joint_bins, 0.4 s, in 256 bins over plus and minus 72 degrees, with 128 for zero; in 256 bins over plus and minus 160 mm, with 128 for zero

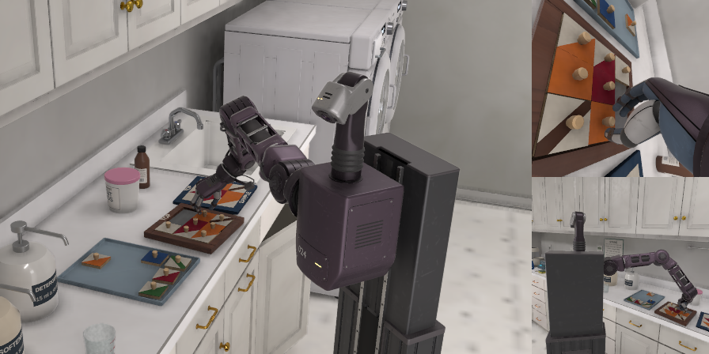R joints 5 105 -119 72 84 62 14, 49 -678 905, 0 -35 -94, 100 1 0, 26, tips 13 20 104, 20 58 105, 5 59 105, -8 35 52, -18 33 47. Torso joints 697. Base. Camera 879 1100 1865, -46 -79 -40, -87 49 4

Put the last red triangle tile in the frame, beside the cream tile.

126 147 147 160 121 114 109 78 128 129 128 128 127 128 128 127 128 128 128 129 128 128 130 128 128 128 128
